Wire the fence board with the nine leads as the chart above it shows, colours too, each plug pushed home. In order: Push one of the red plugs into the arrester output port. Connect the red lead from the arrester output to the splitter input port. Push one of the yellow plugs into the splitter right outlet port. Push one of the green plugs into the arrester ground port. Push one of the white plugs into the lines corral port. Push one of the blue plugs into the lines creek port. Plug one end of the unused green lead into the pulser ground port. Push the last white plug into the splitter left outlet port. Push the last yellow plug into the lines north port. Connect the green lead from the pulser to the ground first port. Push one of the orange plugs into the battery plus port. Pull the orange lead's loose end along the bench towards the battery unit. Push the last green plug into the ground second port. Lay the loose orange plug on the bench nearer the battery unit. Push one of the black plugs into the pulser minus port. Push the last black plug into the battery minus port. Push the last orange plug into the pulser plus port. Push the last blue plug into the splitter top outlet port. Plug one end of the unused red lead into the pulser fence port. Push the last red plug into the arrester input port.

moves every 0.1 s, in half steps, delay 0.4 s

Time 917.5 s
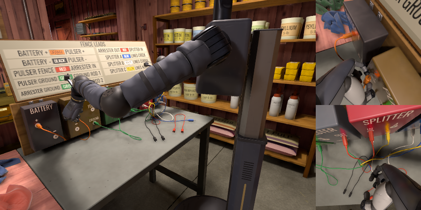C518 R496569522496548413487587548016t517525606i517569608m507543574r490541566l478539559e574508583 L395582460497573568567451555000t519465606i522446607m507455562r490456556l478458551e467540380

Li503515491
L503500496e504506499
L510502492e508510491
L517502485
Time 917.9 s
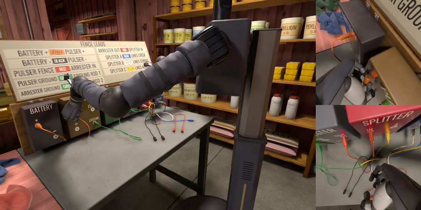C518 R496569523496548413487587548016t517525606i517569608m507543574r490541566l478539559e574508583 L394582461499572570570451552000t519465606i519446607m507454562r490456556l478458551e467539380

L530500474
L547502461498498500500
L562504448490492500500
L572510442482486498500t502483490i503516489
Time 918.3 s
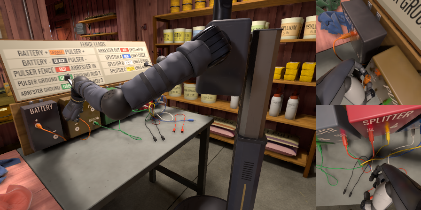C518 R496569522496548413487587548016t517525606i517569608m507543574r490541566l478539559e574508583 L396582460499572570570451552000t519465606i519445607m507454562r490456556l478458551e468541379

L573514444475482495500t502481489i504518487
L570516449471478490500t502480488
L563518454470474488500i504519487
L556520459470474488500i504518487
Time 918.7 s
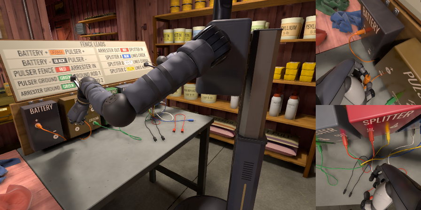C518 R496569522496548413487587548016t517525606i517569608m507543574r490541566l478539559e574508583 L405582452496574567569453555000t519465606i519445607m507454562r490456556l478458551e472542368

L551520460469474483500
L551520462469472481500e486492518
L545520462472470480500e478478516
L539520461476468477500e478474516
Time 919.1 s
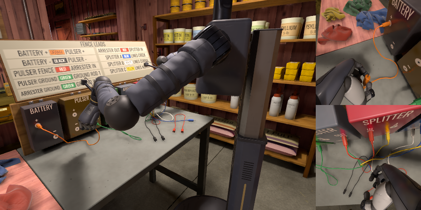C518 R496569522496548413487587548016t517525606i517569608m507543574r490541566l478539559e574508583 L420586439491586551556462574000t519464606i519445607m507454562r490456556l478458551e474541362

L531522460479466475500e480476516
L523524460479464475500e480476516
L515524460483464474500e480476516
L506524460487462473500e483474513
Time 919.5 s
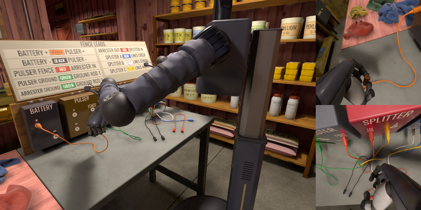C518 R496569522496548413487587548016t517525606i517569608m507543574r490541566l478539559e574508583 L431591430494595529534474590000t519464606i519445607m507454562r490456556l478458551e472540365

L498526459489460473500e485478515
L491528457491460474500e486482518
L485532456493460474500e488486520
L479536455497458475500e486488526
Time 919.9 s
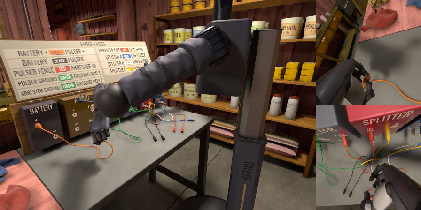C518 R496569522496548413487587548016t517525606i517569608m507543574r490541566l478539559e574508583 L437597419508599514501486599000t519464606i519445607m507454562r490456556l478458551e468535368

L471542451499458477500e489500534
L462546449500462482500
L462544455501472488500
L467538464501482496500
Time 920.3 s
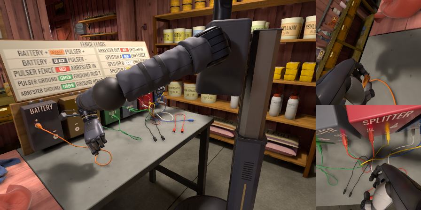C518 R496569522496548413487587548016t517525606i517569608m507543574r490541566l478539559e574508583 L435604410524596513469495595000t519464606i519445607m507454562r490456556l478458551e465530371

L474526476500490500500
L484514486
L493506494498498502500
hold
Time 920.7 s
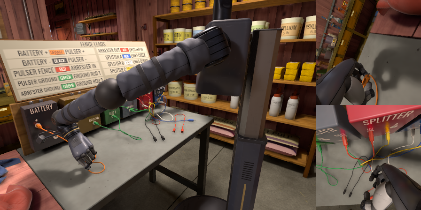C518 R496569522496548413487587549016t517525606i517569608m507543574r490541566l478539559e574508583 L427613400532593520446500584000t519464606i519445607m507454562r490456556l478458551e464533381

hold
hold
Lt501490495i502510494
L500502500t499500500i500501500
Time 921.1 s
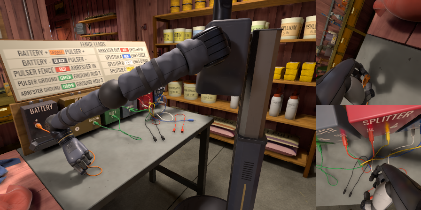C518 R496569522496548413487587548016t517525606i517569608m507543574r490541566l478539559e574508583 L425616398531593521443500582000t519464606i519445607m507454562r490456556l478458551e464535389

L500504500t500501500i500499500
Lt500502501i499498500
Lt501503500i500497499
L500498500t500508499i499491499m500501503r500501502l500501501
L502492500499500504500t498510498i498486499m500502507r500502505l501502505
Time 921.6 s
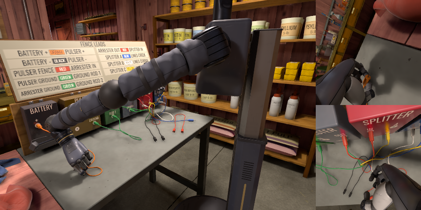C518 R496569522496548413487587548016t517525606i517569608m507543574r490541566l478539559e574508583 L424616398531593521443500582001t519465606i519445607m507454562r490456556l478458551e464535389

L504482501496500507500t498509500i498490500m500502507r500501504l501501503
L507472504492500511500t498504501i499496501m500501507r500502506l501502505
L509466506489500514500t500500501m500500505r500500504l500500503
L511462506488500518500t500498500m500500504r500500502
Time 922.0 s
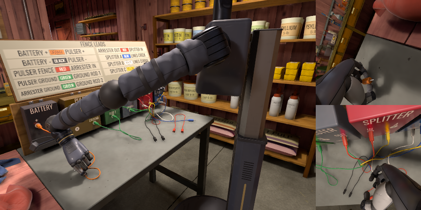C518 R496569522496548413487587548016t517525606i517569608m507543574r490541566l478539559e574508583 L425616398530593521443500582010t519471606i518438607m507455564r490457557l477458551e464536389

L511460508488500518500t500498500r500500502l500500502
L509466506489500514500
L507476504492500511500
L504488503497500505500r500501501l501500501
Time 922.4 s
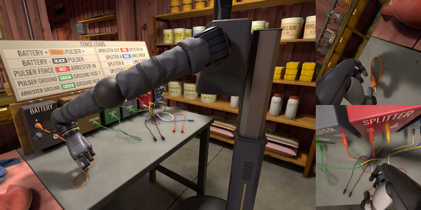C518 R496569522496548413487587548016t517525606i517569608m507543574r490541566l478539559e574508583 L426610399521597514443500582018t517477606i517431608m507457572r490459563l478460557e464532379

L502496502500500502500r500501501
hold
Lr500500501l500501501
hold
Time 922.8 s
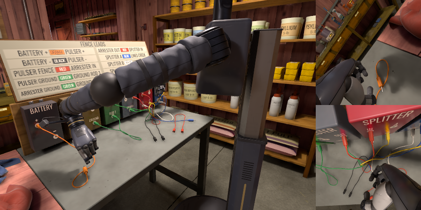C518 R496569522496548413487587548016t517525606i517569608m507543574r490541566l478539559e574508583 L427604400511599507443500582017t517475606i517431608m507457574r490459565l478460558e464527372

hold
hold
L500502502
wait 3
L502492500497488504500
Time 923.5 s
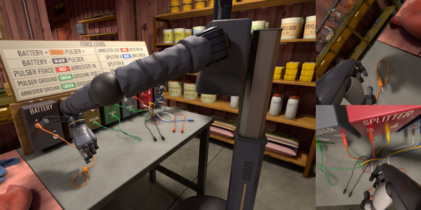C518 R496569522496548413487587548016t517525606i517569608m507543574r490541566l478539559e574508583 L427604400510599507443500582016t517475606i517431608m507457574r490460566l478461560e464527371

L507482506492476509500e497486495
L524460523489468512500e492462490
L544438542489466512500e488442487
L562424556490468510500e488434491
L572420564491472506500e488430499
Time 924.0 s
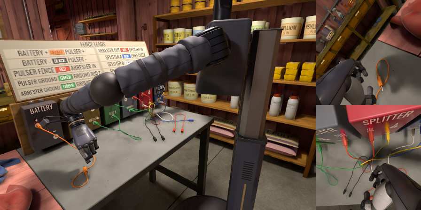C518 R496569522496548413487587548016t517525606i517569608m507543574r490541566l478539559e574508583 L427604400509599507440500580016t517475606i517431608m507457574r490460566l478461560e464527371

L581432570489474506500e486446516
L586446575489472506500e490466520
L591464581489470504500
L595478583489470504500
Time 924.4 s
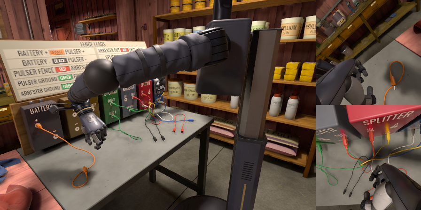C518 R496569522496548413487587548016t517525606i517569608m507543574r490541566l478539559e574508583 L433594406500600501425499566016t517475606i517431608m507457574r490460566l478461560e462516369

L596492586487470503500
L596500588487470503500
L596508588487470503500
L596516586487470501500
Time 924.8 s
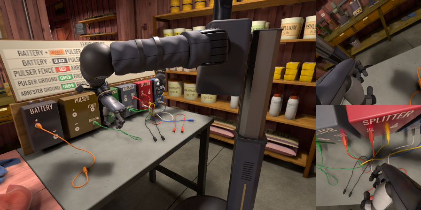C518 R496569522496548413487587548016t517525606i517569608m507543574r490541566l478539559e574508583 L453580424495599491412499547016t517475606i517431608m507457574r490460566l478461560e459508373

L593532583487470501500
L589546580489470502500
L582564575490472500500
L574576567488472499500
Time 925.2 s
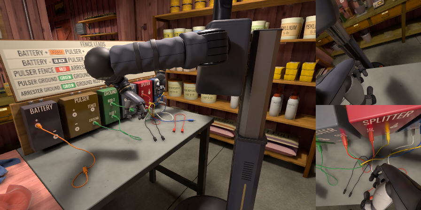C518 R496569522496548413487587548016t517525606i517569608m507543574r490541566l478539559e574508583 L474579441494598480403500526016t517475606i517431608m507457574r490460566l478461560e457511387

L559584551488470499500
L539586537488468499500
L519576518488472498500
L507556506492478498500
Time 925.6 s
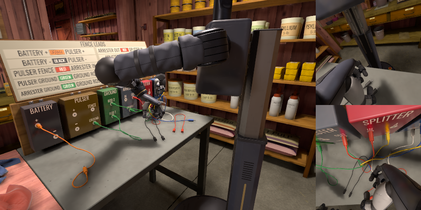C518 R496569522496548413487587548016t517525606i517569608m507543574r490541566l478539559e574508583 L491587456498596471400500507016t517475606i517431608m507457574r490460566l478461560e459520404

L500530500496488499500
L500510500500496500500
hold
L500500500
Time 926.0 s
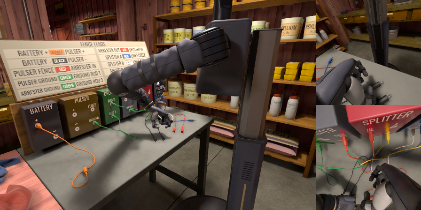C518 R496569522496548413487587548016t517525606i517569608m507543574r490541566l478539559e574508583 L503604466506592461401500484016t517475606i517431608m507457574r490460566l478461560e464532413

Lt500504500i500496500
Lt498512504i498488504
Lt498516511i498481515
Lt499518516i499485516
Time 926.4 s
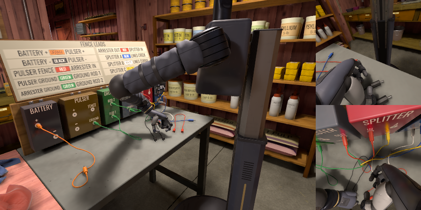C518 R496569522496548413487587548016t517525606i517569608m507543574r490541566l478539559e574508583 L503610466510591459403500477016t517475606i517431608m507457574r490460566l478461560e465535413

Lt502512513
Lt501506507i500496504
hold
Lt500501501
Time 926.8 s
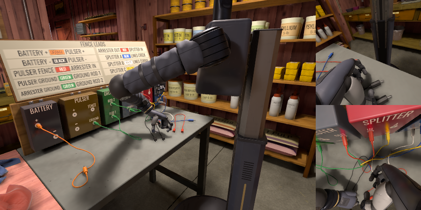C518 R496569522496548413487587548016t517525606i517569608m507543574r490541566l478539559e574508583 L503610466510591459403500477032t516485611i515420614m507457574r490460566l478461560e465535413

hold
Lt498501500
hold
Lt499500500
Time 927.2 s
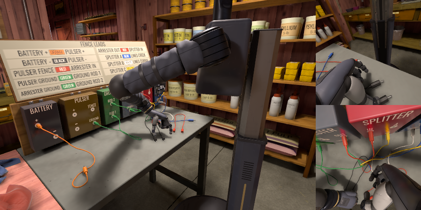C518 R496569522496548413487587548016t517525606i517569608m507543574r490541566l478539559e574508583 L503610466510591459403500477049t516497624i515409625m507457574r490460566l478461560e465535413

hold
hold
L508500500500498500500
L516502499500496502500
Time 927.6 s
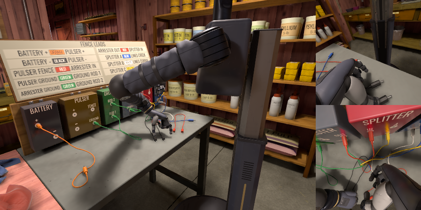C518 R496569522496548413487587548016t517525606i517569608m507543574r490541566l478539559e574508583 L503610466510591459403500477050t516498625i515408626m507457574r490460566l478461560e465535413

L519510498500496502500
L515518497500496500500
L507520497
L500514500
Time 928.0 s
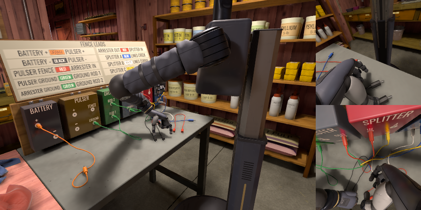C518 R496569522496548413487587548016t517525606i517569608m507543574r490541566l478539559e574508583 L503610466510591459403500477050t515498624i515408626m507457574r490460566l478461560e465535413

L500508502
hold
Lt499500500
hold
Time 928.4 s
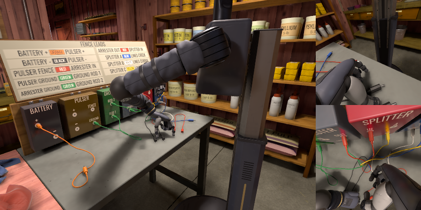C518 R496569522496548413487587548016t517525606i517569608m507543574r490541566l478539559e574508583 L507613466511591459403500474051t515498625i515408626m507457574r490460566l478461560e466537413

L500502498t499498499i500502498
L501506496t499493495i500510486
L501510494t500489488i501512483
L503514495t500486484i501510485
L503514495t500489486i502510493
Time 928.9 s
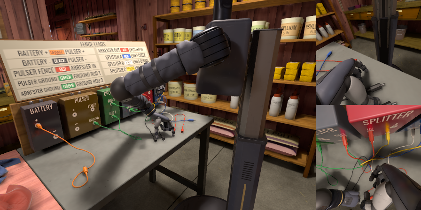C518 R496569522496548413487587548016t517525606i517569608m507543574r490541566l478539559e574508583 L507614466511591459404500474051t516498624i515409626m507457574r490460566l478461560e466537413

L501510494t500488492i501511498
L499508496t501490497i501505499
L501506496t500495499i500505500
L501506496t500499500
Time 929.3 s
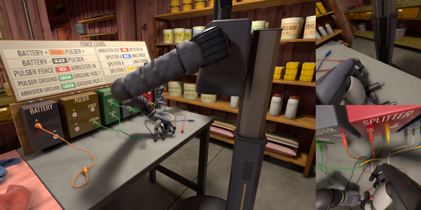C518 R496569522496548413487587548016t517525606i517569608m507543574r490541566l478539559e574508583 L507616465511591459403500474032t516486611i516422608m507457574r490460566l478461560e466538413

L500504498
Lt500498500i500501500
Lt500501500i500501500
Lt501493498i502508497m500500499r500500498l501499498
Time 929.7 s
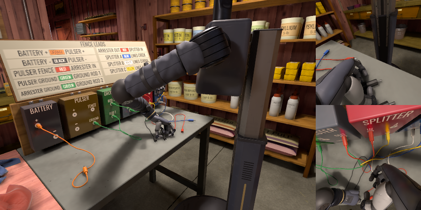C518 R496569522496548413487587548016t517525606i517569608m507543574r490541566l478539559e574508583 L507618464511591459403500474017t517476606i517431607m507457574r490460566l478461560e467539412

Lt501487496i502514494m500500497r500500497l501500497
L500502498t501486495i502512494l501499497
Lt500502502i499493503m500500502r500500502l500500501
L500500500t500506502i498490504m500500502r500500502
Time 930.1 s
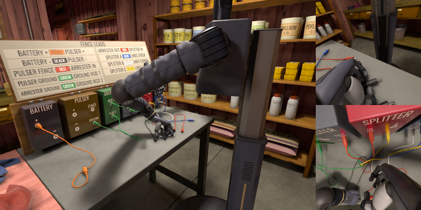C518 R496569522496548413487587548016t517525606i517569608m507543574r490541566l478539559e574508583 L507618464511591459403500474016t517476606i517433608m507457574r490460566l478461560e467539412

L500500500t500507503i498488505r500500502
Lt500502501i500500501m499500501r500500501
Lt500496500i501505500
hold
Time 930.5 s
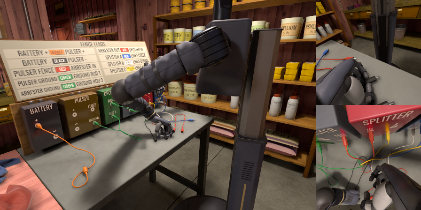C518 R496569522496548413487587548016t517525606i517569608m507543574r490541566l478539559e574508583 L507618464511591459403500474006t517469605i518439606m507457573r490460565l479461558e467539412

Lt500495500i500505500
Li500505500
Li500505500
Lt500498500i501505500
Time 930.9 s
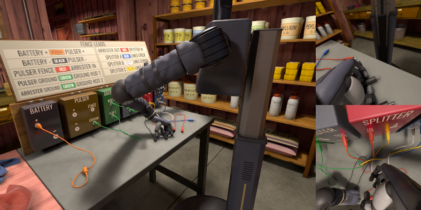C518 R496569522496548413487587548016t517525606i517569608m507543574r490541566l478539559e574508583 L507618464511591459403500474010t518471606i518436608m506457574r490460566l479461559e467539412

Lt500501499i500501499
Lt500497498i501505497m500499499r500500498l500500499
Lt501492495i502509494m501500497r500500497l500500497
Lt501493496i501507496l501500497
